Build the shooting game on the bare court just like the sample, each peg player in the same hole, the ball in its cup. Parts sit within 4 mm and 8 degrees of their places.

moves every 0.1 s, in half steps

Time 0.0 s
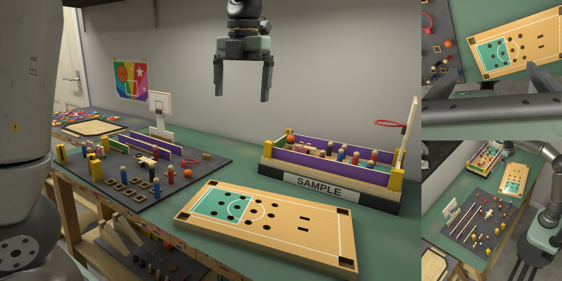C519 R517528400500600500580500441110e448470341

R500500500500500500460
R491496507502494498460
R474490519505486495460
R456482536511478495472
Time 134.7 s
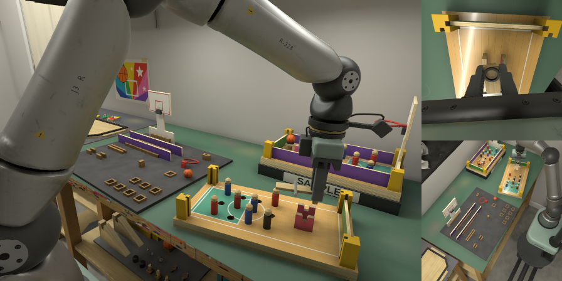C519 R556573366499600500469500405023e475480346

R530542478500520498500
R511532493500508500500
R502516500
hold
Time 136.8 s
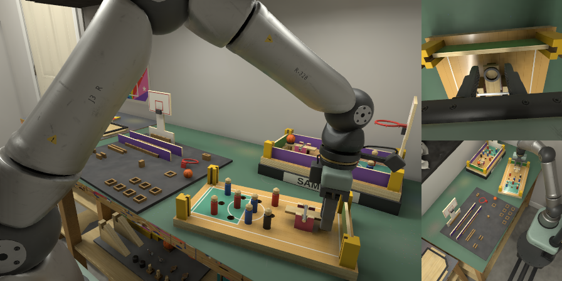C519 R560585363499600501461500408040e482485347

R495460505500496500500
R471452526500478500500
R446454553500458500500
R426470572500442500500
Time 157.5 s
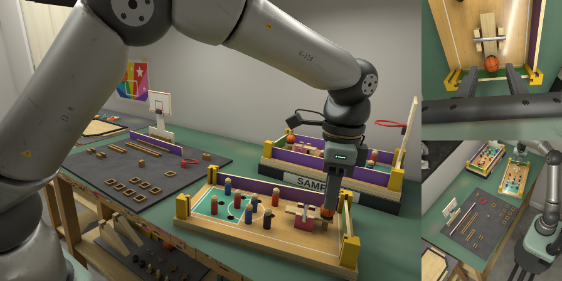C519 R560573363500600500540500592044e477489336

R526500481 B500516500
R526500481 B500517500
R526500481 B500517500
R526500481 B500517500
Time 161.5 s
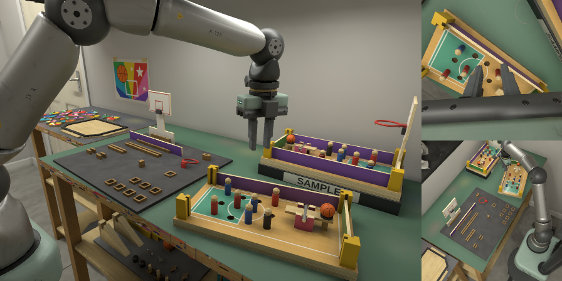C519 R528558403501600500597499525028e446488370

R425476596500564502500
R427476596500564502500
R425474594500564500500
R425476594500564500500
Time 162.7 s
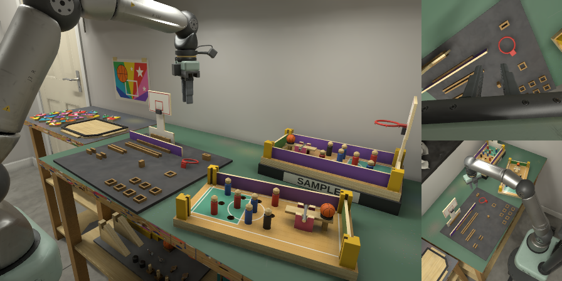C519 R479542465500600500535499406028e421481395

R425476596502564502500
R425476594502564500500
R427476594500566500500
R427478594500566500500
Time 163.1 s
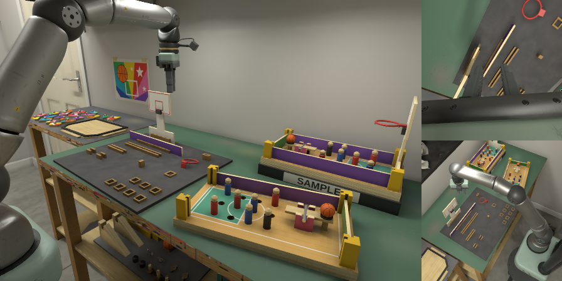C519 R463537486500600500486500401028e417486407

R427482594500564500500
R428484590500560500500
R436494583500556500500
R446504569502548500500
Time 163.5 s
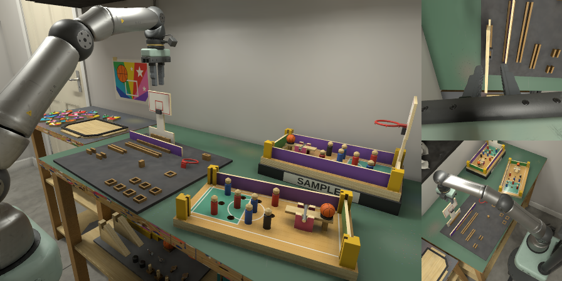C519 R447534505500600500445500416028e413497423

R467514542502530500500
R486522518500512500500
hold
R500506500
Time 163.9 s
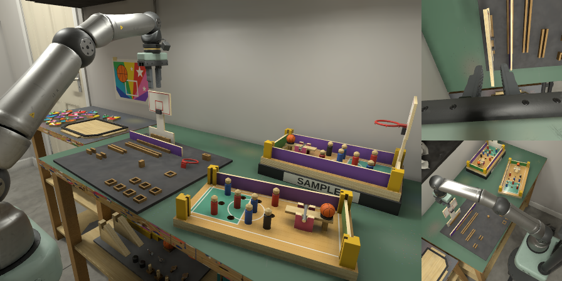C519 R444538509500600500438500422028e412502428

hold
hold
R502514502
R502530502
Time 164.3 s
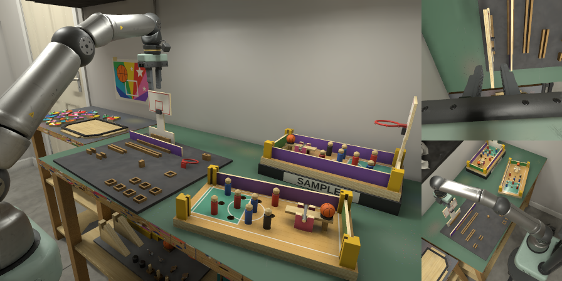C519 R445540509500600500438500422028e411501428

R502540502
R500544500
R500536500
R500524500502502500500
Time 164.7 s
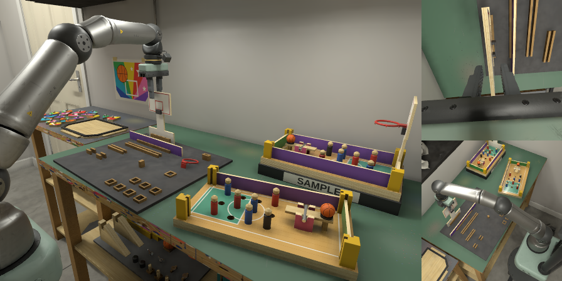C519 R445548509500600500438500422028e411499426

R500512500
R500504500
hold
hold
R500500500500500500472
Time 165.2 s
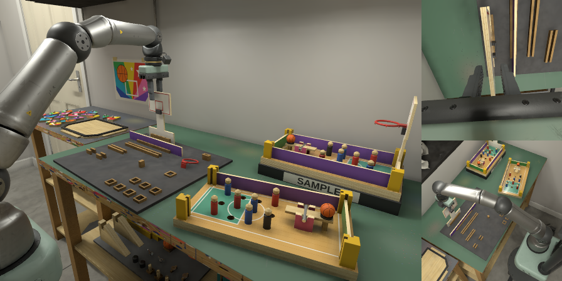C519 R445549509500600500437501422028e410498426

hold
hold
hold
R500496500
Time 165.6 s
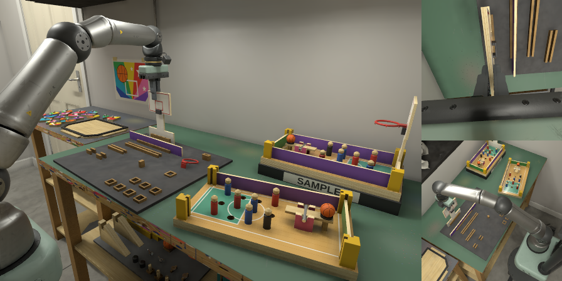C519 R445549509500600500437500422006e410499426

R500478500
R502456498500498500500
R510434481500490500500
R521422457502482500500
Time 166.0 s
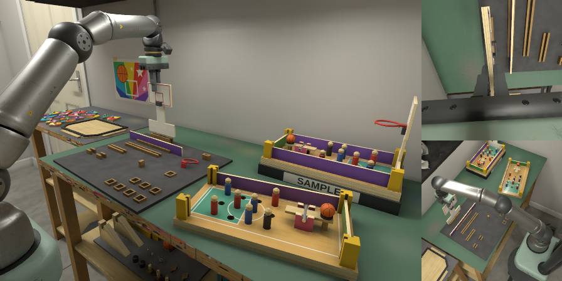C519 R446538507500600501441501419006e411498425

R533432427504470498500
R544458404504460498500
R551476391506456497500
R553486389506454497500
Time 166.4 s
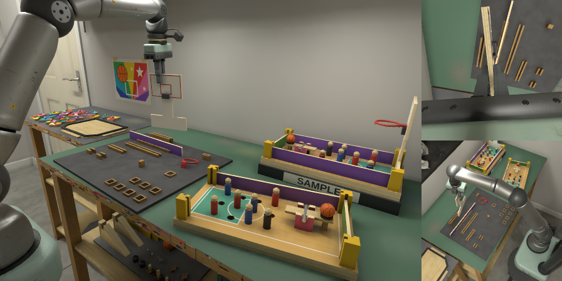C519 R455530488501600505464505407006e411484407

R552490387506452497500
R552490387506452499500
R552488387506452499500
R553490389506452499500
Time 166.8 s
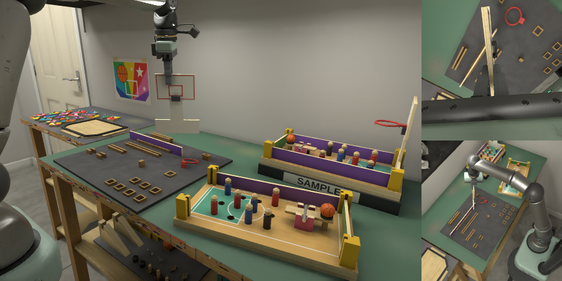C519 R468528461499599511504511401006e409474388

R550492387504452500500
R550490387504452501500
R550490387506452501500
R552490385506452503500
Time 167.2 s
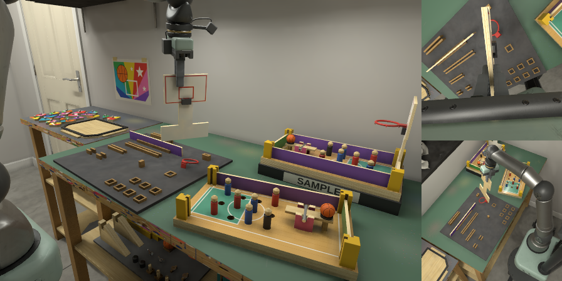C519 R479526435494599514539516409006e408471376

R550490385504452503500
R550492387504450503500
R550492387504452503500
R550492385504452503500
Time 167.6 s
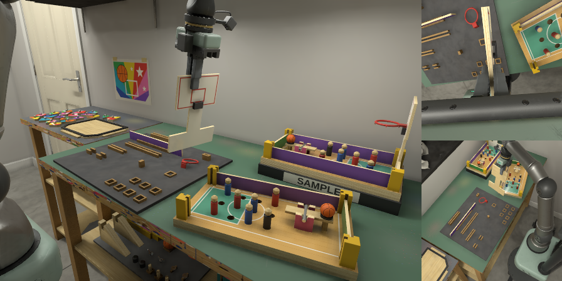C519 R490524410485598515568521429006e412472371

R549492389504452503500
R547496393504454503500
R542506404502460504500
R534514419500466504500
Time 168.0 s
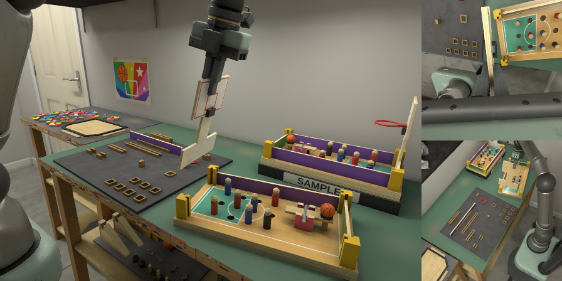C519 R499524390479597512585525453006e422474369

R522522451500478502500
R509524479
R501514494500498500500
hold
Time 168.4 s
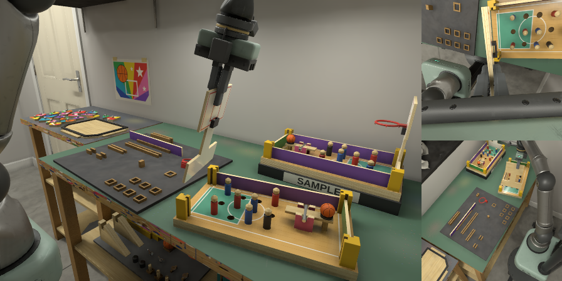C519 R501528383476597510589526461006e425476368

hold
R500500502
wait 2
R500520500
R498538500
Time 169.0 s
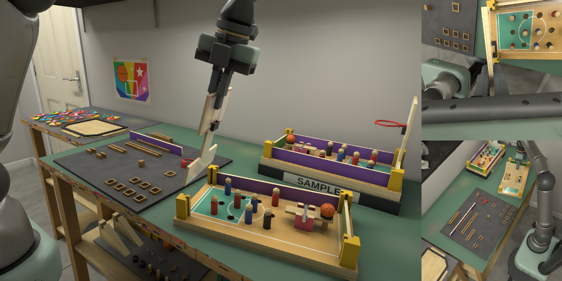C519 R502531383476597510589526461006e425476368

R498536500
R500524500
R504512500500498498500
R502502500499498494500
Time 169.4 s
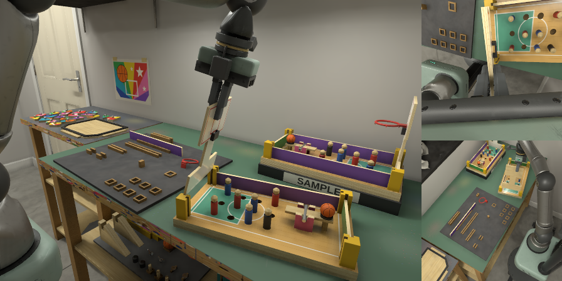C519 R502535383477597510589525462006e425476368

R487498508494500485500
R466494514489500475500
R458494517488500471500
R462498515489500475500
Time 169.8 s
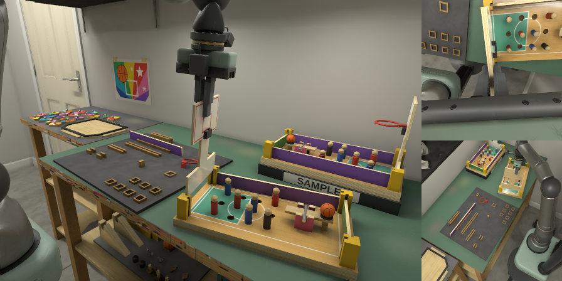C519 R495535386495600503592506461006e412471366

R473502511492500485500
R485506508497500492500
R494506503
hold
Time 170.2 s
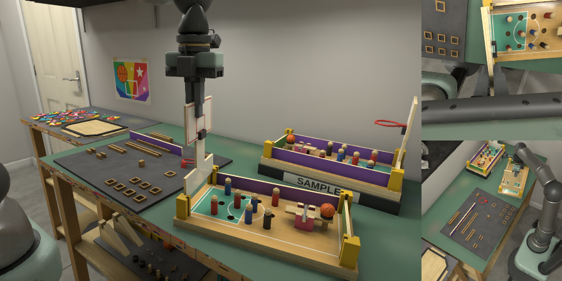C519 R492536387500600500592500461006e404469365

R500498500
hold
R500502500
R500514500
R498528500
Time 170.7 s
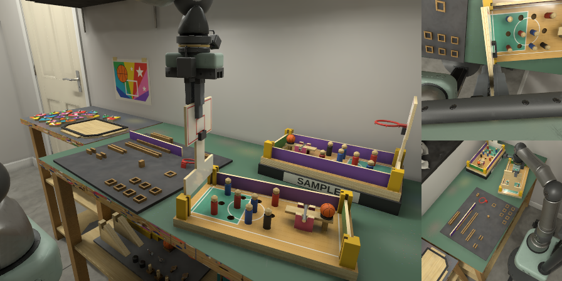C519 R492536387500600500592500461006e404469365

R500536500
R500538500
R500532500
R500524500
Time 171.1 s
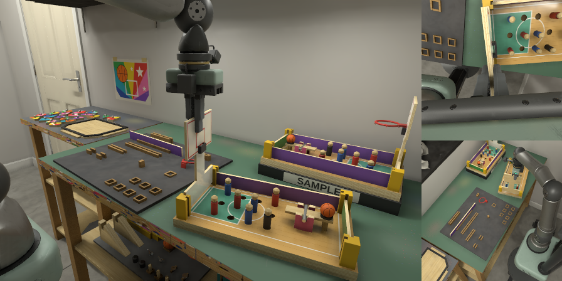C519 R492545387500600500592500461006e405469365

hold
hold
R500502500
hold
R500502500500500500522
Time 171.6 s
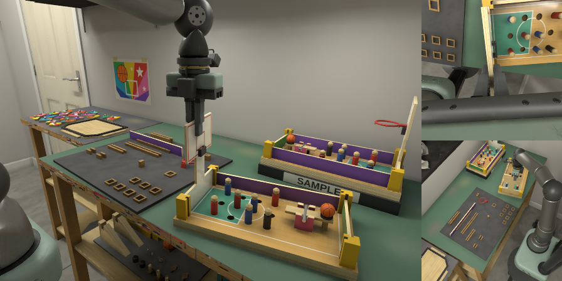C519 R492546387500600500592500461006e406469365

hold
hold
hold
R500496500
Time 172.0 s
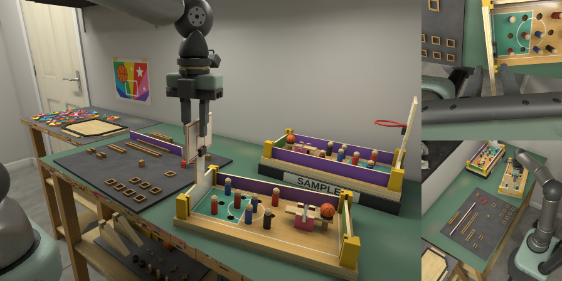C519 R492547387500600500592500461028e406469365

R500480500
R498462502
R494438517500494500500
R488426536500484500500
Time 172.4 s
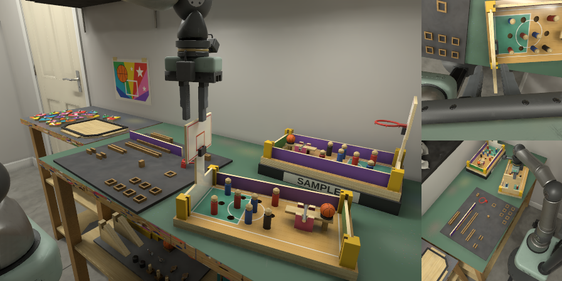C519 R491536390500600500593500464028e404469365

R478456567500472500500
R471498592500460500500
R467530605500454500500
R466544603500454500500
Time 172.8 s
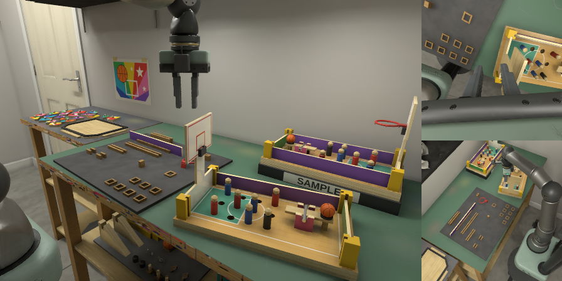C519 R484537410501600500600499494028e404469368

R466550603500456500500
R466552603500456502500
R466552603500454500500
R468552603500454500500
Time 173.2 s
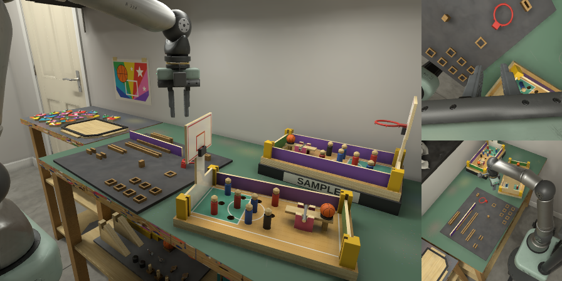C519 R477548432500600499596500528028e408471375

R466552603502456500500
R466552601502456500500e535520542
R466552599500456500500
R470554598500458500500
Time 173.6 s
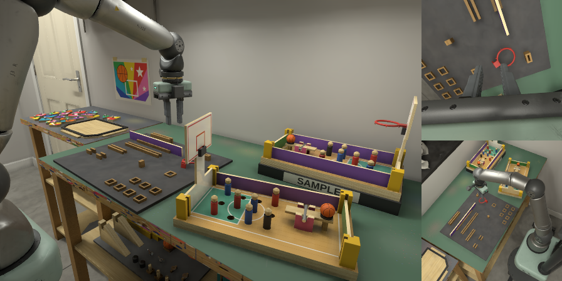C519 R470560455500600499581500558028e416475384

R471558592502460500500
R474560582502464500500
R480564563502472500500
R484566546500480500500
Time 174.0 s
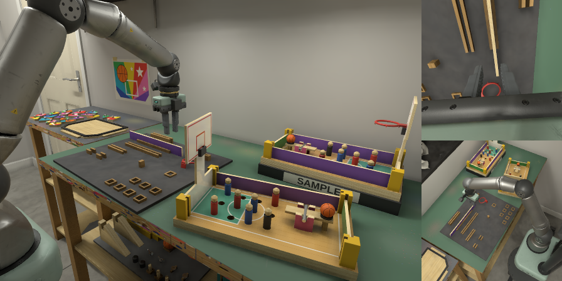C519 R465572470500600500566500575028e422482396

R493552523500490500500
R497534508
R500514500
hold
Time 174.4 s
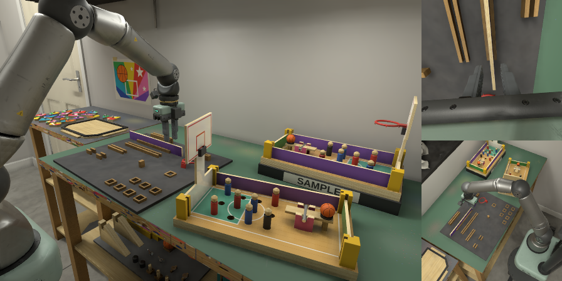C519 R464580473500600500562500578028e425485400

hold
R500500498
R498502500
R484502514
R464504531
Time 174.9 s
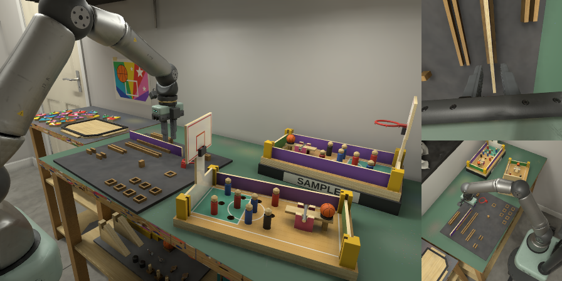C519 R461580475500600500563500578028e424485400

R441508548
R429512557
R431518557
R443526547
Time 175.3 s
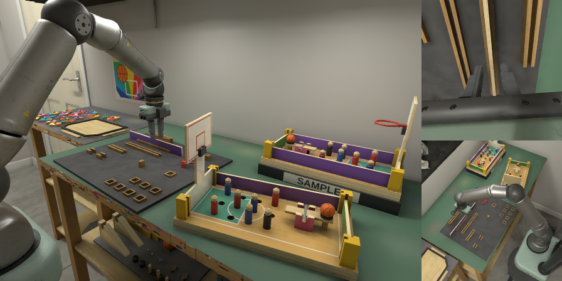C519 R447583487500600500563500578028e421488407

R467532526
R489530509
R500518500
hold
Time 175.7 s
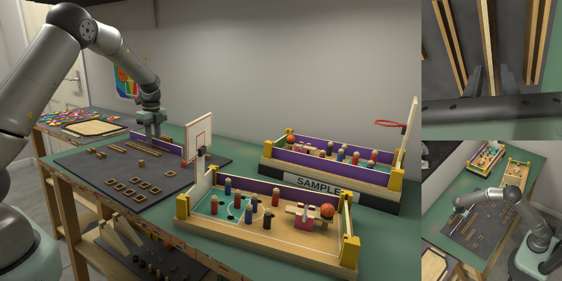C519 R444588489500600500563500578028e420490411

hold
hold
R500500500500500500472
hold
hold
